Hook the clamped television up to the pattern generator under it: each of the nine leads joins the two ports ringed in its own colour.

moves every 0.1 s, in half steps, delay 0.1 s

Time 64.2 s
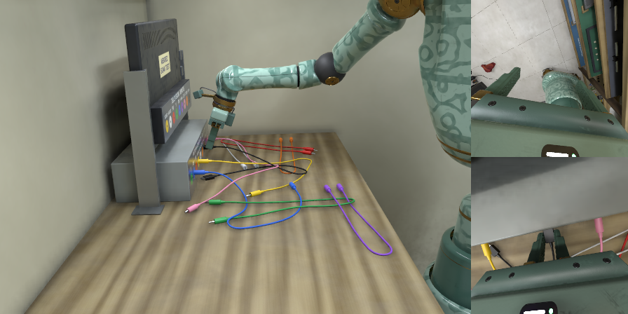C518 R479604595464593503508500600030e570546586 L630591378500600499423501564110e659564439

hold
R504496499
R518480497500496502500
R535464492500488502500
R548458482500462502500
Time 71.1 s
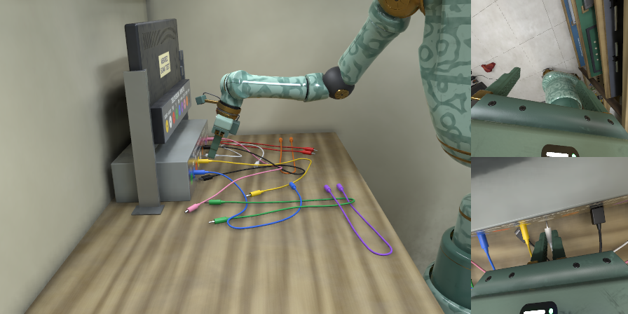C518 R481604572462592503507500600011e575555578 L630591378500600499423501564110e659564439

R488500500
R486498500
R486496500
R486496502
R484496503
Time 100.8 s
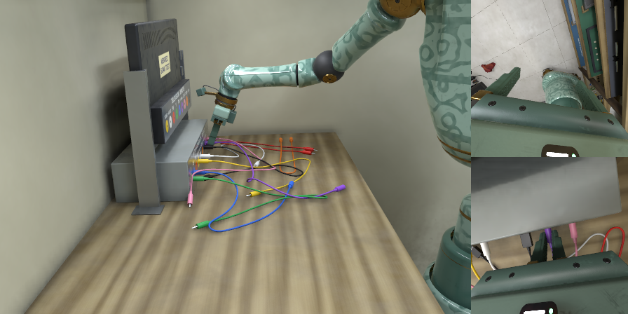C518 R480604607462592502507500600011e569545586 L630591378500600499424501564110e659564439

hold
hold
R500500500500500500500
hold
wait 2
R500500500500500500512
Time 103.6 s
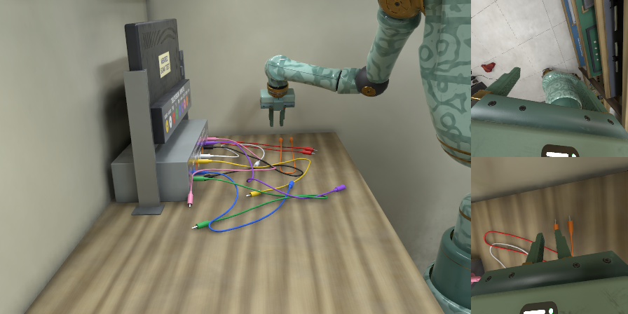C518 R537602638501593538600501495023e600557585 L630591378500600499423501564110e659564439

R504510501
hold
hold
R500502500
R504510497500502500500
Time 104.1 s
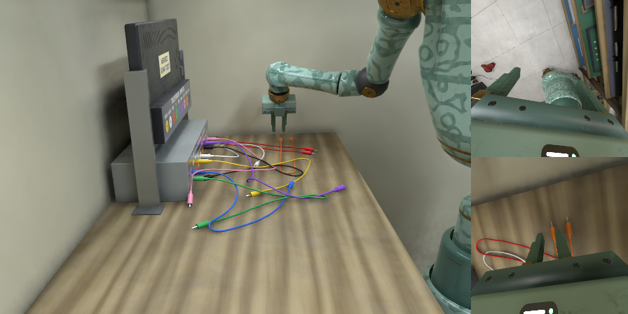C518 R537604639502593538600501493023e600557585 L630591378500600499423501564110e659564439

R508520497
R508530497500504498500
R506534497
R504532497
R502526500
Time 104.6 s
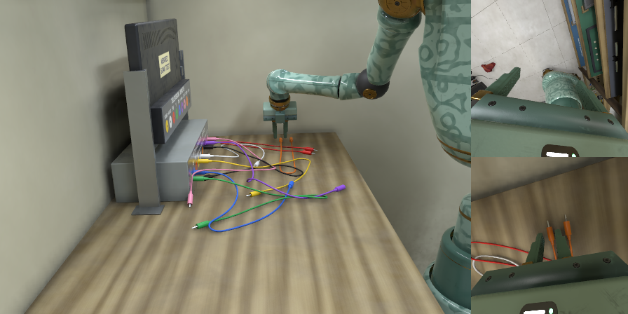C518 R539612638503593537600500491023e601558583 L630591378500600499423501564110e659564439

R502516500
R500508500
hold
R500502500
hold
R500502500500500500478
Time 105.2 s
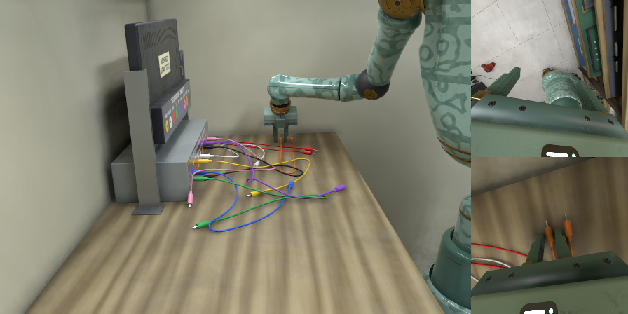C518 R539614638503593538600500491023e600558583 L630591378500600499423501564110e659564439

hold
hold
hold
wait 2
R495480497
R487456492500494500500
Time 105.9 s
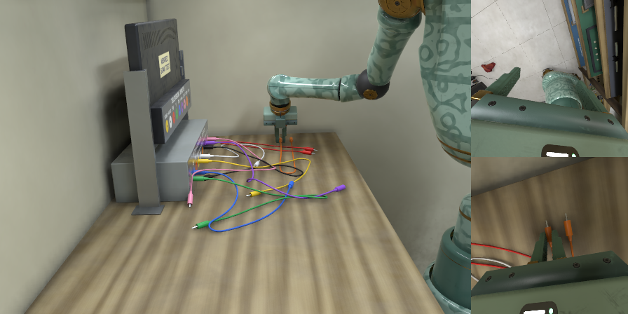C518 R539614638503593538600500491011e600558583 L630591378500600499423501564110e659564439

R468440481500474500500e504490513
R452442467500452500500
R439454451500438500500
R433466440500432500500
R430478433500430500500
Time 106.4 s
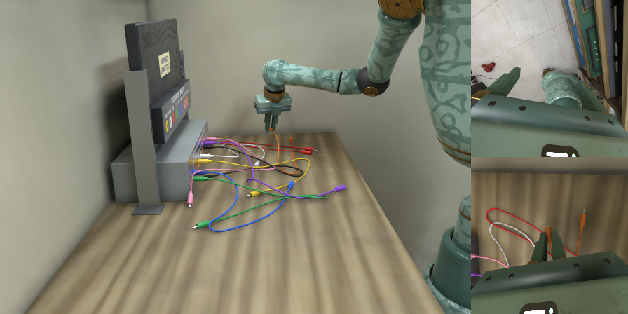C518 R528601629490592537596500527011e601556586 L630591378500600499423501564110e659564439

R431486426500430500500
R434494422500432500500
R436500417498432500500
R435504415498434502500
R437508413498436502500
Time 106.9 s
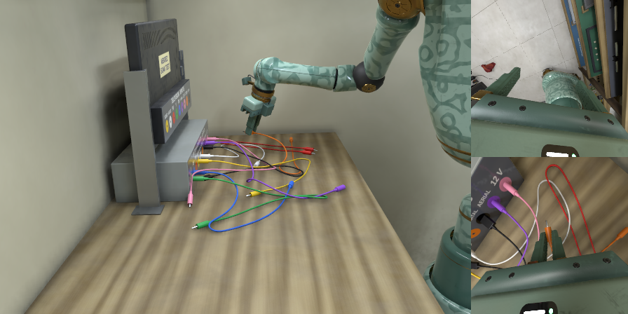C518 R510598609470592524562500578011e599553588 L630591378500600499423501564110e659564439

R437512411498438502500
R435514413500440500500
R435516426500448500500
R437516439500458502500
R447514462498476502500
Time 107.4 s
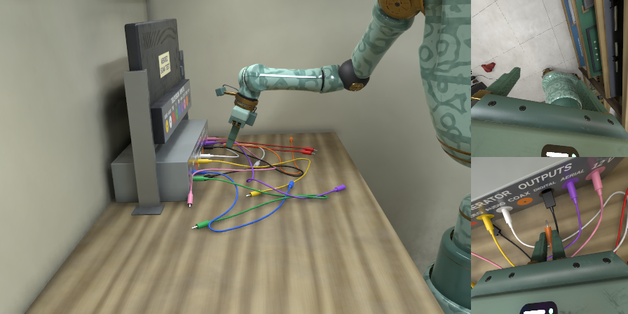C518 R493602588462592506514500599011e588552588 L630591378500600499423501564110e659564439

R459510483498492500500
R477506494500498500500
R489502498
hold
hold
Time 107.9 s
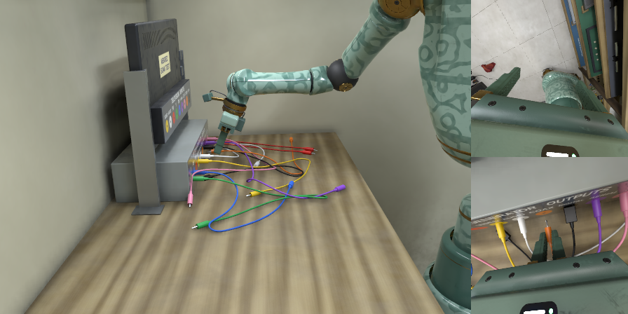C518 R485604584461592503507500600011e579551586 L630591378500600499423501564110e659564439

hold
R498498500
R494498499
R492498499
R490498500500498500500
R490498500
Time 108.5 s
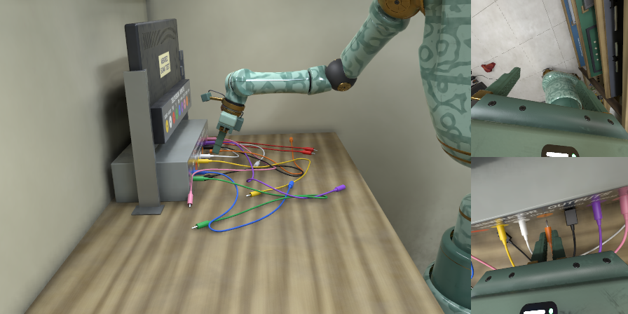C518 R484604583461592503507500600011e578551585 L630591378500600499423501564110e659564439

R490498502
R490500502
R490500502
R490498502
R488498502
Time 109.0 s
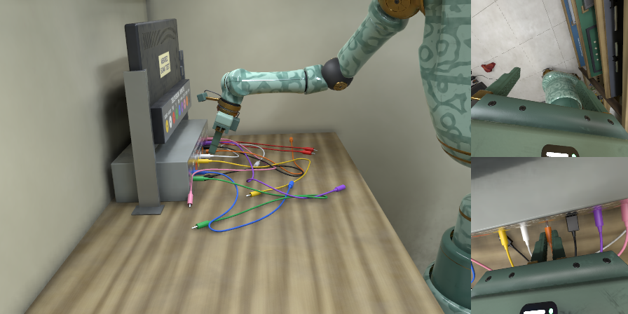C518 R481604584461592502506500600011e575550585 L630591378500600499423501564110e659564439

R486498502
R486498502
R486498502
R482498503
R480498503500502502500
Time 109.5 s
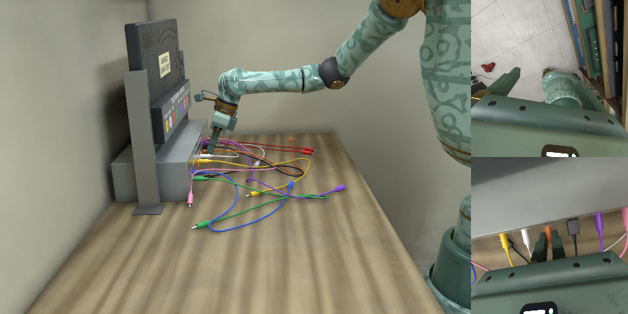C518 R480604584462592502506500600011e573549584 L630591378500600499424501564110e659564439

R478498504
R478498504
R482498503
R488498502
R490498504
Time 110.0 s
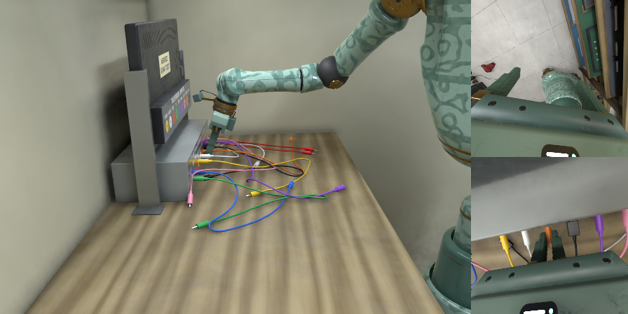C518 R479604584463593502506500600011e571549584 L630591378500600499423501564110e659564439

R492498501
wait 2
R490498502
R484498503501500506500
R480498503
R476498504
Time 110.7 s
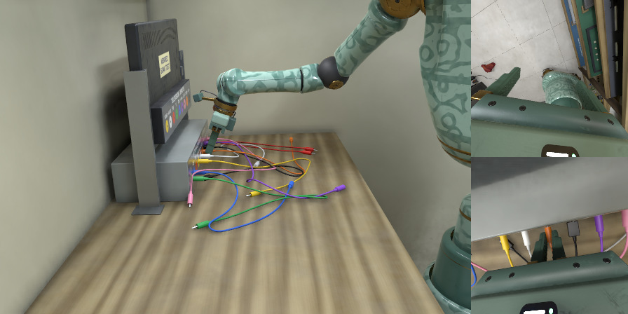C518 R479604584461592502506500600011e572549584 L630591378500600499423501564110e659564439

hold
R482498503
R488498502
R492498503
hold
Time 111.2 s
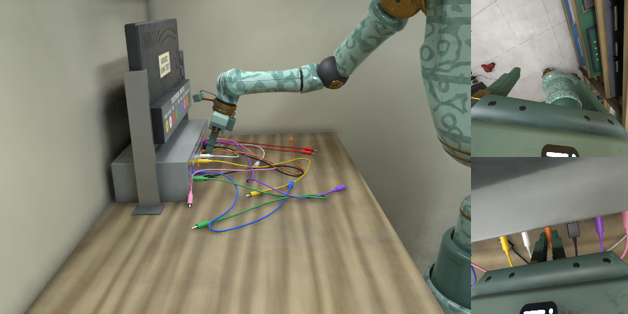C518 R479604584461592502506500600011e572549584 L630591378500600499423501564110e659564439

R492496501
hold
hold
R500500500500500500500
hold
hold
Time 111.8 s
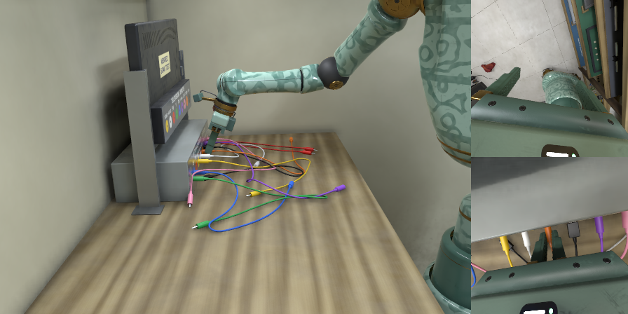C518 R479604584461592502506500600011e572549584 L630591378500600499423501564110e659564439

hold
R500500500500500500512
hold
hold
hold
R504494499
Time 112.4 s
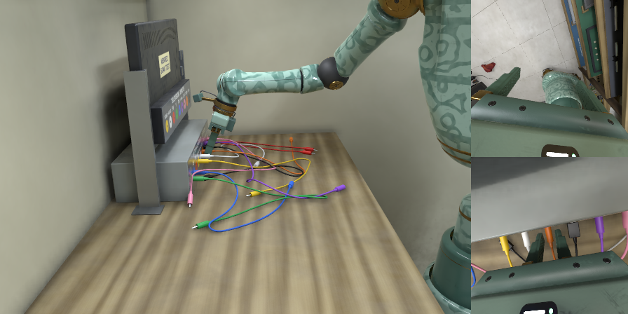C518 R479604584461592502506500600023e572549584 L630591378500600499423501564110e659564439

R514478489500498502500
R526464473500490500500
R534456448503470491500
R532460424507452483506
R523466405511440478500
